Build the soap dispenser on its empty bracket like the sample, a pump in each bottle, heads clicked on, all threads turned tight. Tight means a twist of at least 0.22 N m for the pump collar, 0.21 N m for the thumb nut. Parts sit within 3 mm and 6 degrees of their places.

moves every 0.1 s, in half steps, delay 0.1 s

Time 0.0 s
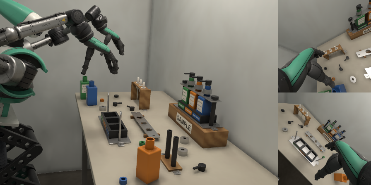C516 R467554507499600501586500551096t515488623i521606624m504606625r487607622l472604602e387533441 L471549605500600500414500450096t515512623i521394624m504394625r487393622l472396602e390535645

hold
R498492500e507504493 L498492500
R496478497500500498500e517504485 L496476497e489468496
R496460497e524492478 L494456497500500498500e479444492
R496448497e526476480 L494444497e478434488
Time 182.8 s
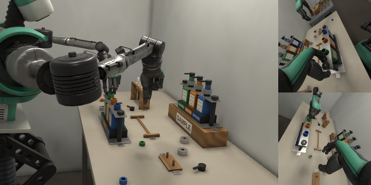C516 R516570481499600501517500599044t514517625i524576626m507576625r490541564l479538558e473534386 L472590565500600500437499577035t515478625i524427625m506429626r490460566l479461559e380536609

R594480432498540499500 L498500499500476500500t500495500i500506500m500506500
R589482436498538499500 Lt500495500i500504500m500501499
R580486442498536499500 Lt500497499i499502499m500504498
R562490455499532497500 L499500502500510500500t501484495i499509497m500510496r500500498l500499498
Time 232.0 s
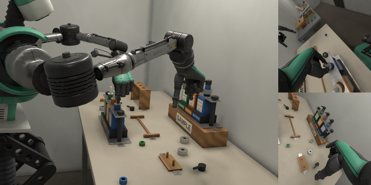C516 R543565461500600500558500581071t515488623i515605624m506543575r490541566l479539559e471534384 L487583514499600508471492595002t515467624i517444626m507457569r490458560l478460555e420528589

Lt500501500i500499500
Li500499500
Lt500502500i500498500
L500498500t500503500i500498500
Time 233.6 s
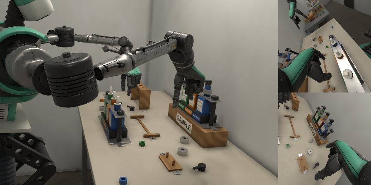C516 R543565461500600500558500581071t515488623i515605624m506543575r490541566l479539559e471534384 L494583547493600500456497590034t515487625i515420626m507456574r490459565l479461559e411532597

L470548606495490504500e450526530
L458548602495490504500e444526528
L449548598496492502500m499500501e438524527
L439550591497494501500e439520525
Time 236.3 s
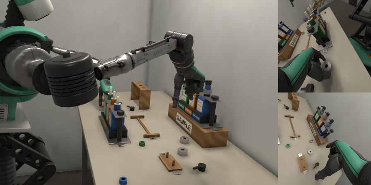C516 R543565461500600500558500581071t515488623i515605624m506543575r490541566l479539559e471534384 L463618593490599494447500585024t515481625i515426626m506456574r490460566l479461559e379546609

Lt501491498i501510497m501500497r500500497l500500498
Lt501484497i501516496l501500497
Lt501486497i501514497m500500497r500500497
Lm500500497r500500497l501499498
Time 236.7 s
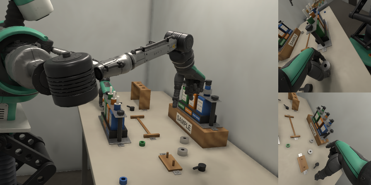C516 R543565461500600500558500581071t515488623i515605624m506543575r490541566l479539559e471534384 L463619593490599494447500585019t515478624i515431625m507456572r490460564l479461557e379547609

Lm500500497r500500497l500500498
Lm500500497r500500497l500500498
Lm500500497r500500497l500500498
hold
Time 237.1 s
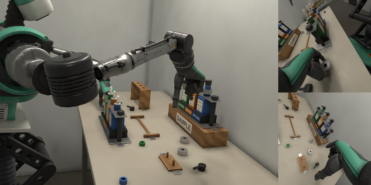C516 R543565461500600500558500581071t515488623i515605624m506543575r490541566l479539559e471534384 L463619593490599494447500585018t515477624i515430625m507456568r490460560l479460555e379547609

Lt500487497m500500497r500499498l500499498
hold
hold
Lm500499498r500499499l500499499
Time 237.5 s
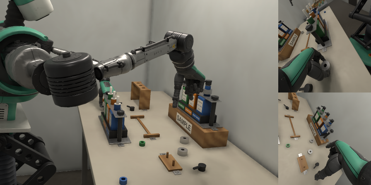C516 R543565461500600500558500581071t515488623i515605624m506543575r490541566l479539559e471534384 L463619593490599494447500585018t515477624i515430625m507456565r490460558l478459552e379547609

L500498500
L500486500
L500470500r499499499
L503442492
L506416483
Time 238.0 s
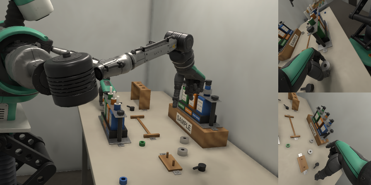C516 R543565461500600500558500581071t515488623i515605624m506543575r490541566l479539559e471534384 L463616593490599494447500585019t515477624i515430625m506455563r490459557l478459552e378546609

L513396465r500498499l500500499e498464503
L516390449e503460502
L523392431e514464500
L526400419e528470497
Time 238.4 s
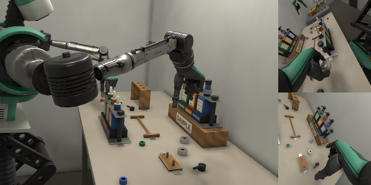C516 R543565461500600500558500581071t515488623i515605624m506543575r490541566l479539559e471534384 L465596586490599494447500585019t515477624i515430625m506455563r490457556l478458551e377539609

L531410408e535470494
L532420402e544470490
L532436402e548472488
L532454406e549478486
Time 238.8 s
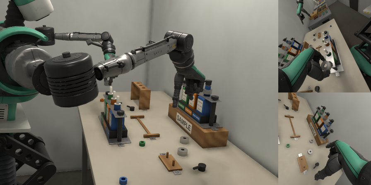C516 R543565461500600500558500581071t515488623i515605624m506543575r490541566l479539559e471534384 L472575564490599494447499585019t515477624i515430625m506455563r490457556l478458551e387531607

L524478430e539484487
L515496455e522494492
L506504480
hold
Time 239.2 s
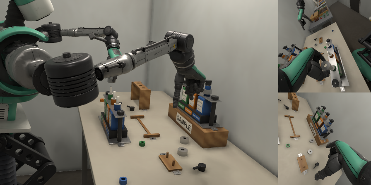C516 R543565461500600500558500581071t515488623i515605624m506543575r490541566l479539559e471534384 L476570551490599494447499585019t515477624i515430625m506455563r490457556l478458551e393529605

L500498500
hold
hold
hold
hold
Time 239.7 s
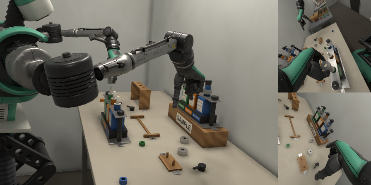C516 R543565461500600500558500581071t515488623i515605624m506543575r490541566l479539559e471534384 L476571550490599494447500585019t515477624i515430625m506455563r490457556l478458551e393529605

hold
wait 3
L499510502498500499500
L497520501
L497532501497500501500
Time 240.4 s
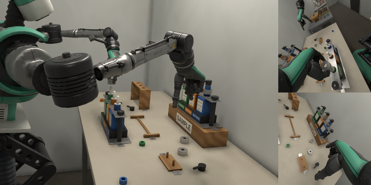C516 R543565461500600500558500581071t515488623i515605624m506543575r490541566l479539559e471534384 L476573551490599493447501585019t515477624i515430625m506455563r490457556l478458551e393530606

L497536501
L500532500
L500522500
L500516500
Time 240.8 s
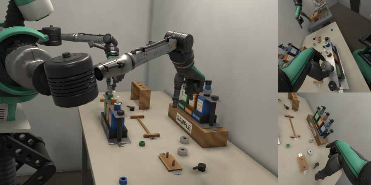C516 R543565461500600500558500581071t515488623i515605624m506543575r490541566l479539559e471534384 L476579551490599492447501585019t515477624i515430625m506455563r490457556l478458551e392533606

L500514500
L500508500
hold
hold
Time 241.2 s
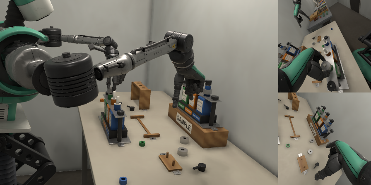C516 R543565461500600500558500581071t515488623i515605624m506543575r490541566l479539559e471534384 L476582551490599492447501585019t515477624i515430625m506455563r490457556l478458551e393534606

L498500499
hold
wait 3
L500508500
L500518500
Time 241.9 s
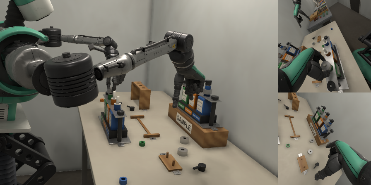C516 R543565461500600500558500581071t515488623i515605624m506543575r490541566l479539559e471534384 L476582551490599492447501585019t515477624i515430625m506455563r490457556l478458551e392534606

L500520500
L499518502
hold
L500504500
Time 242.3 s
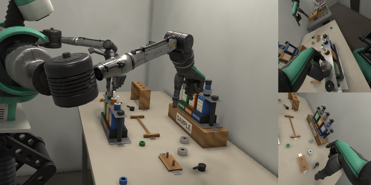C516 R543565461500600500558500581071t515488623i515605624m506543575r490541566l479539559e471534384 L476586551490599492447501585018t515476624i515430625m506455563r490457556l478458551e393536606

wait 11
Lt499488497i502515496
hold
hold
hold
hold
hold
L499500502
hold
hold
hold
hold
hold
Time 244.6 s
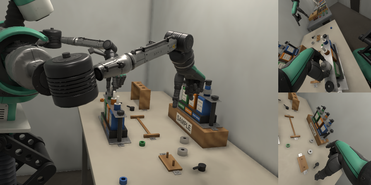C516 R543565461500600500558500581071t515488623i515605624m506543575r490541566l479539559e471534384 L476586550490599492447501585019t514477624i515431625m506455563r490457556l478458551e392536606

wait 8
R502506504502492501500t500504501i500499500 Lt501487498i502514497
R503516509502480501500t500513502i500494502
R507534519502466504500t500517501i500489501
R510552528502454504500t500515501i500485501
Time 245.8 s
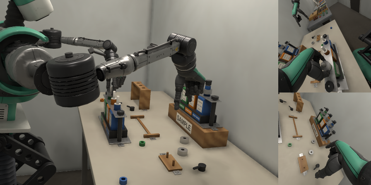C516 R543567463499600500550500587062t515495624i515602625m506543575r490541566l479539559e472534385 L476586550490599492447501585018t514476624i515430625m506455563r490457556l478458551e392536606

R514570537501444506500t500512500i500489500
R515580543501440506500i500490500
R517584544501440506500t500503500i500499500
R517586544500440507500t500512499i500490500m500500498r500500499l500501499
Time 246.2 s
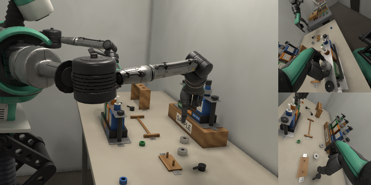C516 R546582470494600500511500599039t515510624i515586626m506543575r490541566l479539559e481536394 L476586551490599492447501585018t514476624i515430625m506455563r490457556l478458551e392536606

R517586544498440506500t500501500i500499500m500501500r500499500l500501501e556524602
R516586541498442506500t500501500i500496500e550530618 Le500492500
R515580536498446503500m500500501r500500501l500500501e538536622
R511572531498452503500i500498500e526538630
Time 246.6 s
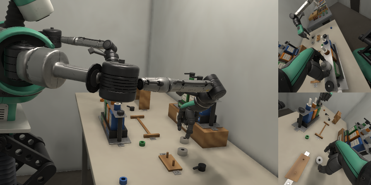C516 R550601479490599497468500595035t515513624i515582626m506544574r490540566l479539560e493541416 L476586551490599492447501585018t514476624i515430625m506455563r490457556l478458551e392536606

R507554519499464502500e515530610
R503532509499478502500
R503514502
R502502501498498499500
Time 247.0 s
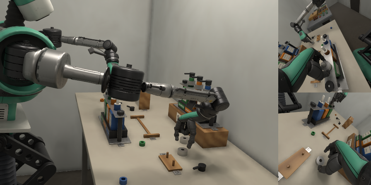C516 R551611483489599494447499585034t515513624i515581626m506543574r490540566l478539560e496548439 L476586551490599492447501585018t514476624i515430625m506455563r490457556l478458551e393535606

R501500498
hold
hold
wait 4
R500514500
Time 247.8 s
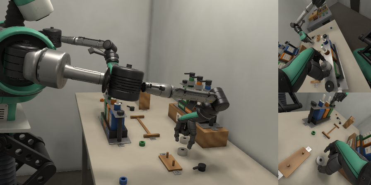C516 R551611483489599493447500585034t515513624i515581626m506543574r490540566l478539560e496548440 L476586551490599492447501585018t514476624i515430625m506455563r490457556l478458551e392535606

R502532501t500502500i500497500
R502540501t500508500i500492500
R502536501t500512500i500488500
R499522502t500507500i500495500e492518550
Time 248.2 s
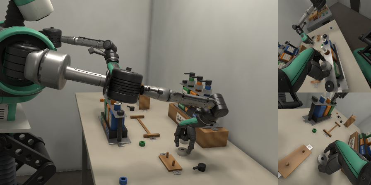C516 R551618483489599494447500585024t515519624i515574626m506543574r490540566l478539560e495553448 L476586551490599492447501585018t514476624i515430625m506455563r490457556l478458551e392535606

R499508502500498500500t500504499i500494499m500500499r500500499l500500499e495508530
Rt501508498i501490497m500500497r500500497l500500497e500500504
Rt501513497i502485496l501500497
Rm500500497r500500497
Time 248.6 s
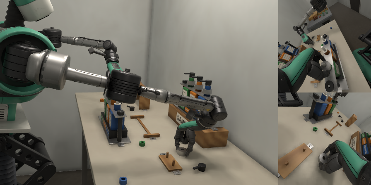C516 R551619483490599493447500585019t515522624i516570625m506543572r490540564l479539557e495554451 L476586551490599492447501585018t514476624i515430625m506455563r490457556l478458551e393535606

Rt500514497m500500497r500500497l501501498
Rm500500497r500500497l501501498
Rt501513497m500500497r500500497l500500498
Rm500500497r500500497l500500498
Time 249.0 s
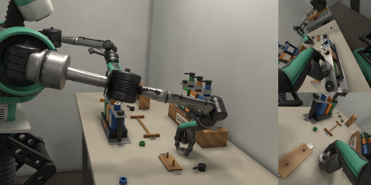C516 R551619483490599494447500585019t515523624i516570625m506543569r490540561l479540555e495554451 L476586551490599492447501585018t514476624i515430625m506455563r490457556l478458551e393535606

hold
R500496500m500500497r500501497l500501498
R499486502500498500500
R492472505500496500500
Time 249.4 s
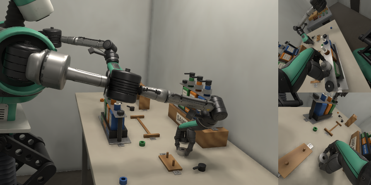C516 R551619483489599494447500585019t515523624i516570625m506543565r490541558l479541553e495554451 L476586551490599492447501585018t514476624i515430625m506455563r490457556l478458551e393535606

R476458511500490500500m500501498r499501499l500501498
R460450517500484500500
R441440529500478500500
R426432538502474501500m500501499r500502499
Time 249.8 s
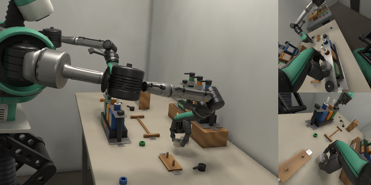C516 R545610486490599492439500579019t515523624i516570625m506544563r490542557l478542551e496547437 L476586551490599492447501585018t514476624i515430625m506455563r490457556l478458551e392535606

R414428545502472501500
R409428546502472501500
R407432545500472500500
R408434548499472502500
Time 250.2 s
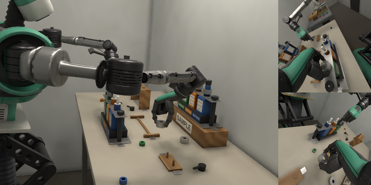C516 R525594496493599491423501563020t515523624i516570625m506545562r490543556l478542551e496539426 L476586551490599492447501585018t514476624i515430625m506455563r490457556l478458551e393535606

R408434548501472503500
R405436548501472503500
R405440548501472503500e501474520
R405442548501470503500
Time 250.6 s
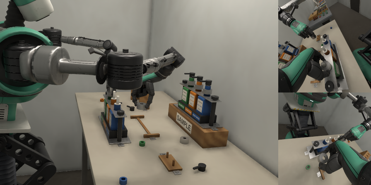C516 R507582504495599489413500549020t515523624i516570625m506545562r490543556l478542551e496536427 L476586551490599492447501585018t514476624i515430625m506455563r490457556l478458551e393535606

R409448546499470502500
R416458541500472500500
R437474531500478500500
R461490520501482503500
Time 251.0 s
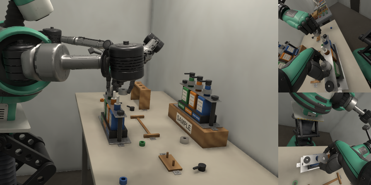C516 R489572513497599488404501529020t515523624i516570625m506545562r490543556l478542551e497531435 L476586551490599492447501585018t514476624i515430625m506455563r490457556l478458551e393535606

R479498510501488503500
hold
R499500502500500500500
hold
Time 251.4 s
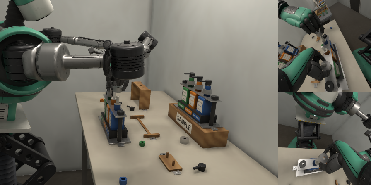C516 R485571515497599488403500522020t515523624i516570625m506545562r490543556l478542551e497531439 L476586551490599492447501585018t514476624i515430625m506455563r490457556l478458551e393535606

R500500500
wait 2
R502510501e500496500
R503522499
R503532499499500497500
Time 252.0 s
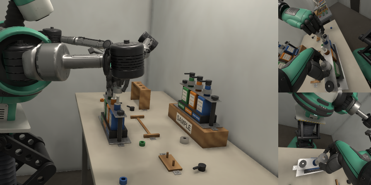C516 R485573515497599488403500523020t515523624i516570625m506545562r490543556l478542551e497531439 L476586551490599492447501585018t514476624i515430625m506455563r490457556l478458551e393535606

R502538501
R500532500
R500522500
R500516500
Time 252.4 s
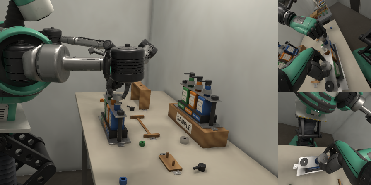C516 R486580515498599488403501523020t515523624i516570625m506545562r490543556l478542551e497534438 L476586551490599492447501585018t514476624i515430625m506455563r490457556l478458551e393535606

R499514502
R500508500
R500502500
hold
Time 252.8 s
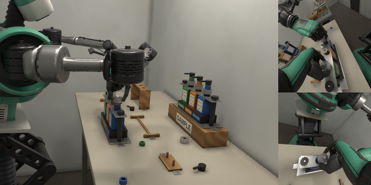C516 R486582515498599488403501523020t515523624i516570625m506545562r490543556l478542551e497535438 L476586551490599492447501585018t514476624i515430625m506455563r490457556l478458551e393535606

hold
R500510500t502513497
R500518500
R500520500
R499516502
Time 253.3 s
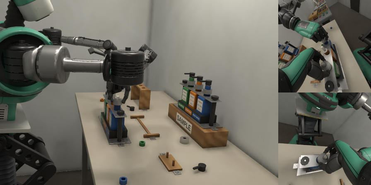C516 R486585515498599488403501523020t516523624i516570625m506545562r490543556l478542551e497536438 L476586551490599492447501585018t514476624i515430625m506455563r490457556l478458551e393535606

R499512502
R500504500
hold
hold
R500500500500524500500e498492477 L500502500500518500500
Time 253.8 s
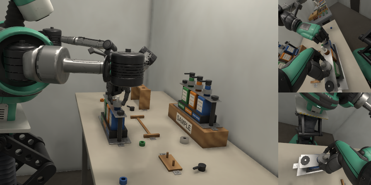C516 R486587515498599488403501523020t517523624i516570625m506545562r490543556l478542551e497537438 L476586551490599492447501585018t514476624i515430625m506455563r490457556l478458551e393535606

R500500500500550500500 L500502500500540500500
R501502498502580501500 L500502500500566500500
R502502497503600499500e483492404 L500502500500588500500
R503500495501612498500 L501502498500600500500
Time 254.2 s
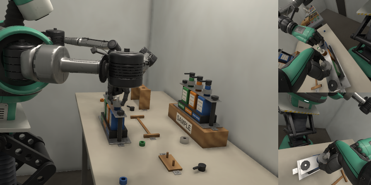C516 R486587515493599490421501562020t516522624i516569625m506545562r490543556l478542551e495536424 L476586551488599496480501598018t515476624i515430625m506455563r490457556l478458551e403537602

R502500497502612501500 L501502498500602500500e588502445
R502500497502604501500 L500500500502594501500
R500500496503594499500e474478448 L502500501502584501500
R499500497501588498500 L502500501502580501500
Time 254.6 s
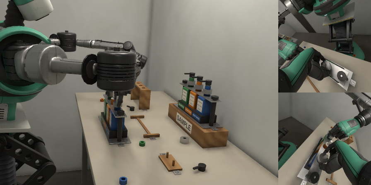C516 R486587515488599496479501598020t516523624i516570625m506545562r490543556l478542551e491533411 L476586551489599504541501591018t515476624i515430625m506455563r490457556l478458551e416538593

R498500496500588500500 L500500500500578500500e549480453
R497502498502588501500e497502493 L500500500500576500500e540456457
R498502499502578501500 L500500500500566500500e529448462
R501500498500564500500 L500500500502554501500e521460468
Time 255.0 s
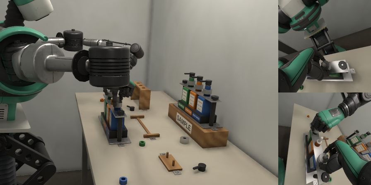C516 R486587514489599504542501591020t516523624i516570625m506545562r490543556l478542551e488531405 L476586551493599509584501554018t515476624i515430625m506455563r490457556l478458551e426533584

R500500500500542500500 L500500500502532501500
L502500501500512500500
hold
R500500500498500499500
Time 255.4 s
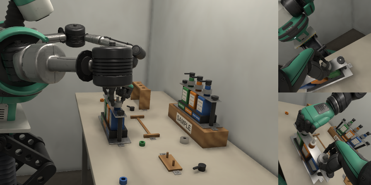C516 R486587514490599508568500573020t516523624i516570625m506545562r490543556l478542551e489530408 L476586551495599512595501531018t515476624i515430625m506455563r490457556l478458551e428528579

hold
Rt501511498i500489498 Lt500490497i502512497
Rt500505499i500496499 Lt500496499i501505499
Rt500499500i501500500 Lt500501500i500499500
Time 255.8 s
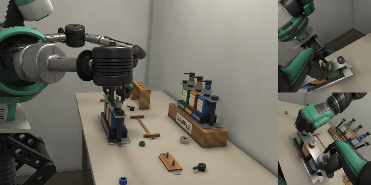C516 R486587514491599508568501573020t516523624i516570625m506545562r490543556l478542551e490530408 L476586551495599512595501531018t514476624i515430625m506455563r490457556l478458551e428528579

Ri501501500 Lt500501500i500499500
R500500500500498500500t500498500i500501500 Lt500502500i500499500
R500500500500482500500t500498500i500502500 L500500500500480500500t500502500i500499500
R500500500500458500500t500496500i500503500 L500500500500456500500t500505500i500496500m500500501
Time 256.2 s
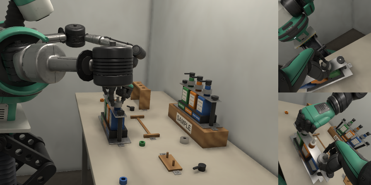C516 R486587514491599508568501574022t516521624i516572625m506545562r490543556l478542551e490530408 L477586551495599512595501531021t514478624i514427626m506455563r490457556l478458551e428528579

R500500500500436500500t500497500 L499500502500434500500t500506500i500494500m500501505r500501502l500501501e476502530
R501500503500422500500 L499500502500420500500t501505500i501496500m500500506r500502506l501502505
R501498503500414500500m500500501r500499501l500500501 L500500500499412497500m500500506r500502504l501501504
R500498504500412500500t500499500m500499502r500499502 L497502501499410497500m500500506r500502506l501501506e445498555
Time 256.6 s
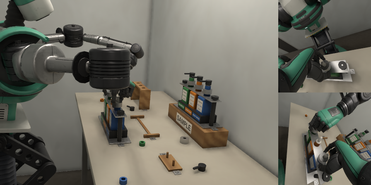C516 R486587514488599503532501595027t515518624i516575625m506545562r490543556l478542551e488531405 L477586551491599509573501569029t514483624i515422626m506456567r490458558l478460552e424529585

R498500503500412500500i499501500m500498506r500498503l500499503e519530534 L499498502498410499500i500501500m500501505r500501505
R499500502500404500500i499502500m500498507r500498506l501497504 L499498502500404500500r500501505l500501504
R497500501500394500500t500499500m500499507r500500504l501498505 L499500502500394500500r500500502l500500502e409486556
R498498503500386500500m500500506r500499503l500499502 L499498502501386498500r500500501
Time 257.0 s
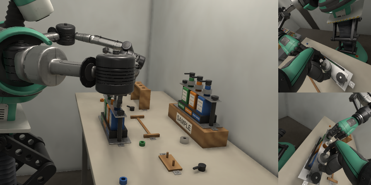C516 R486587515489599494458501591027t515517624i515576625m506543569r490541561l478540554e493537416 L477587551487599501504500600029t515484624i515423626m506457574r490460565l478461559e406527599

R496498502500384500500r500500502l500500502 L497498501499382497500e401468539
R496500502499392502500r500500502l500500502 L497498501499392497500
R497500501497406501500r500500502 L497496501499406497500e435448508
R499502497498416499500t500501501i500499501r500499503l501500503e504492579 L497500498499414497500t500499500i500502500
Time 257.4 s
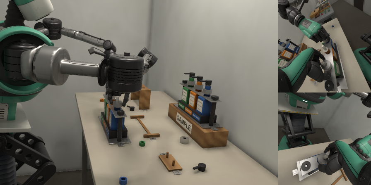C516 R486587515495599489409500540028t515517624i515577625m506543574r490541563l478539557e497539432 L477586551490599492436499577029t515484624i515423626m506457574r490460566l478461559e391522605

R499500497498426499500t500507501i500493501m500500501 L499498497500424500500t500493500i500505500e472450492
R499498497498438499500t500501500i500498500 L498496496500436500500t500489500i500505500e485472493
R500500500498460499500t500507499i500493499m500500499r500500499l500500499 L498498499500458500500t500494500i500505500e490494501
Rt500512498i501488497m500500497r500500497l500500497 Lt500497500i500506500
